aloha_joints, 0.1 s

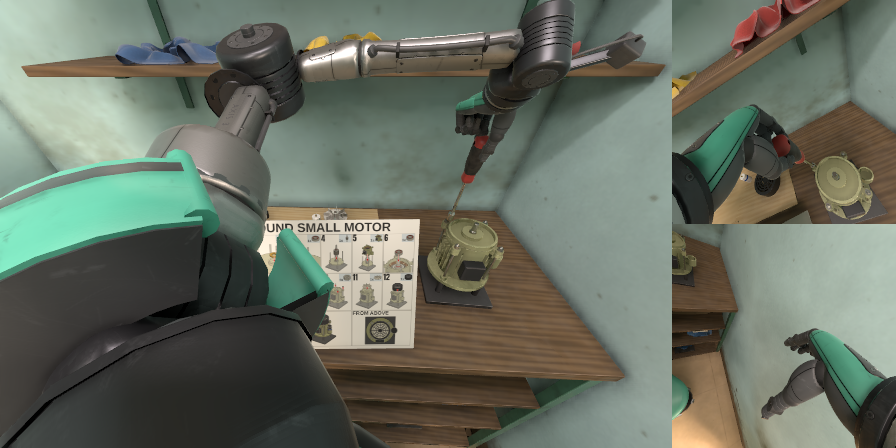R joints 112 104 -57 126 -72 100 -161, 259 -376 481, 0 0 -100, 99 14 0, 96, tips 15 -12 123, 21 106 124, 4 106 125, -13 107 122, -28 104 102. L joints 123 55 -109 105 61 -92 101, 540 301 393, 25 3 -97, -59 -79 -18, 14, tips 12 -27 124, 16 -66 126, 7 -45 63, -10 -43 56, -22 -42 51. Torso joints 410. Base. Head 57 39. Camera 50 72 580, 42 65 -63, 84 -55 -1
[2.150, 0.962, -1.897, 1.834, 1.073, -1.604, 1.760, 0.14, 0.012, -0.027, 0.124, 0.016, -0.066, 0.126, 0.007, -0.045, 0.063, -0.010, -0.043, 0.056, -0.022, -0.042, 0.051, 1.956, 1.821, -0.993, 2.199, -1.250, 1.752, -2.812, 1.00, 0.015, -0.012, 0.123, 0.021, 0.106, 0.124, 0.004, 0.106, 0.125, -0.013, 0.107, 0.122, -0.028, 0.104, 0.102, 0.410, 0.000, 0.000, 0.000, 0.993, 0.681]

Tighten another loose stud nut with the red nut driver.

[2.112, 0.753, -1.916, 1.646, 1.147, -1.885, 2.187, 0.00, 0.020, -0.066, 0.106, 0.023, -0.026, 0.106, 0.007, -0.045, 0.063, -0.010, -0.043, 0.056, -0.022, -0.042, 0.051, 1.956, 1.823, -0.995, 2.200, -1.249, 1.750, -2.812, 1.00, 0.015, -0.012, 0.123, 0.021, 0.106, 0.124, 0.004, 0.106, 0.125, -0.013, 0.107, 0.122, -0.028, 0.104, 0.102, 0.410, 0.000, 0.000, 0.000, 0.992, 0.681]
